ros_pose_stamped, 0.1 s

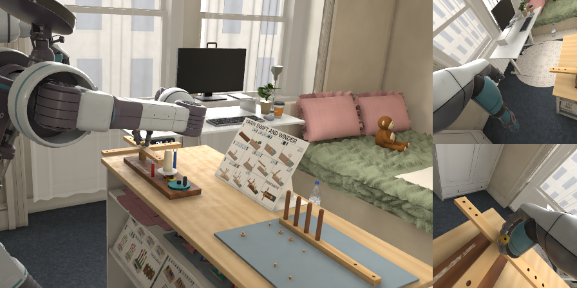R 705 278 114, 0 0 -100, -13 99 0, 23, tips 22 36 153, 34 80 155, 9 80 154. L 454 576 382, 0 0 -100, -82 -57 0, 119, tips 21 14 152, 30 -130 154, 6 -130 154. Base. Camera -526 -1398 755, 68 67 -29, 71 -70 7
right_pose: {position: {x: 0.7046, y: 0.2783, z: 0.1139}, orientation: {x: -0.065, y: 0.998, z: -0.002, w: 0.000}}
right_gripper: {position: 0.0232}
right_thumb: {thumb_x: 0.0222, thumb_y: 0.0361, thumb_z: 0.1531}
right_index: {index_x: 0.0335, index_y: 0.0796, index_z: 0.1545}
right_middle: {middle_x: 0.0090, middle_y: 0.0797, middle_z: 0.1537}
left_pose: {position: {x: 0.4537, y: 0.5758, z: 0.3819}, orientation: {x: 0.886, y: -0.465, z: 0.000, w: 0.001}}
left_gripper: {position: 0.1190}
left_thumb: {thumb_x: 0.0215, thumb_y: 0.0137, thumb_z: 0.1519}
left_index: {index_x: 0.0299, index_y: -0.1297, index_z: 0.1536}
left_middle: {middle_x: 0.0058, middle_y: -0.1302, middle_z: 0.1545}
base: {forward: 0.0000, left: 0.0000, turn_left: 0.000}

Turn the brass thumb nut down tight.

right_pose: {position: {x: 0.7040, y: 0.2799, z: 0.1142}, orientation: {x: -0.064, y: 0.998, z: -0.002, w: -0.003}}
right_gripper: {position: 0.0082}
right_thumb: {thumb_x: 0.0221, thumb_y: 0.0497, thumb_z: 0.1494}
right_index: {index_x: 0.0324, index_y: 0.0728, index_z: 0.1526}
right_middle: {middle_x: 0.0090, middle_y: 0.0742, middle_z: 0.1517}
left_pose: {position: {x: 0.4536, y: 0.5759, z: 0.3818}, orientation: {x: 0.886, y: -0.465, z: 0.000, w: 0.001}}
base: {forward: -0.0001, left: 0.0001, turn_left: 0.000}
